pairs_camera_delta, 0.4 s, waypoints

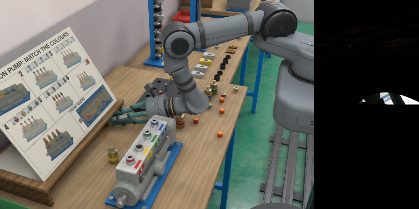R -152 51 1220, -94 19 28, 4 89 -46, 24. Base. Camera 1512, -3 -83 -56

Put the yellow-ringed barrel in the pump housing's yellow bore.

position x=+48 y=-8 z=-17 rotation rx=-1.0 ry=+1.4 rz=-8.4 grip=-3
